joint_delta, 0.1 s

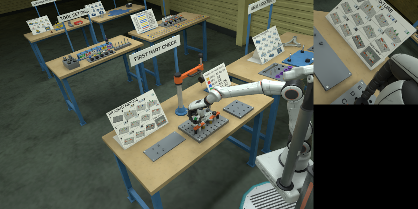R joints -46 9 101 -9 34 -8, 493 476 129, 4 5 -100, 70 71 6, 14, tips 22 41 176, 22 89 178, 10 64 89, -15 61 79, -31 59 72. Torso joints 406. Base. Camera -709 918 1211, 81 -13 -57, -25 -96 -14

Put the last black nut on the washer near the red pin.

R521477516519518456486t502517495i503483495m500500500r500500500l501500500 B500500500
